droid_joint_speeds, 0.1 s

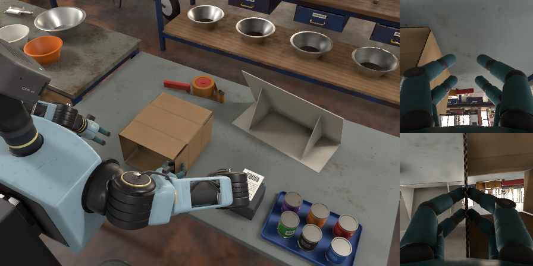R joints 59 35 -123 118 -23 -92 35, 423 -120 870, 90 -3 -42, 7 99 8, 0, tips 19 -7 130, 19 7 131, -19 7 131, -19 -7 131. L joints 54 68 -89 136 28 -70 -16, 403 208 905, 49 -1 -87, 8 100 3, 28, tips 19 22 131, 19 -22 131, -19 -22 131, -19 22 131. Torso joints 763. Base. Camera -186 -530 1839, 60 32 -73, 46 -89 -1

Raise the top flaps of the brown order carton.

[0.00, 0.00, 0.00, 0.00, 0.00, 0.00, 0.00, 1.00, 0.000, 0.000, 0.000, 0.000, 0.000, 0.000, 0.000, 0.000, 0.000, 0.000, 0.000, 0.000, -0.54, -0.60, -0.43, -0.17, -1.73, -0.43, 0.72, 0.75, 0.000, 0.000, 0.000, 0.000, 0.000, 0.000, 0.000, 0.000, 0.000, 0.000, 0.000, 0.000, 0.000, 0.000, 0.000, 0.00]
